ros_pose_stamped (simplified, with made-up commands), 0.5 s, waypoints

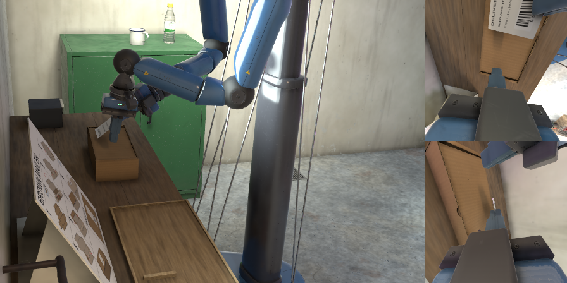R 416 -85 137, 87 11 -48, 49 -9 87, 0. L 472 28 120, 17 -3 -99, -97 18 -17, 0. Base. Camera 943 1462 708, -45 -81 -37, -88 47 6
right_pose: {position: {x: 0.4161, y: -0.0847, z: 0.1372}, orientation: {x: 0.618, y: 0.600, z: 0.405, w: 0.307}}
right_gripper: {position: 0.0003}
left_pose: {position: {x: 0.4724, y: 0.0281, z: 0.1205}, orientation: {x: -0.635, y: 0.768, z: -0.066, w: 0.054}}
left_gripper: {position: 0.0000}
base: {forward: 0.0000, left: 0.0000, turn_left: 0.000}

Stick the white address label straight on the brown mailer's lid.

right_pose: {position: {x: 0.4077, y: -0.0823, z: 0.0901}, orientation: {x: 0.621, y: 0.597, z: 0.403, w: 0.309}}
left_pose: {position: {x: 0.4561, y: -0.0658, z: 0.1107}, orientation: {x: -0.637, y: 0.770, z: -0.027, w: 0.018}}
base: {forward: 0.0001, left: 0.0000, turn_left: 0.000}
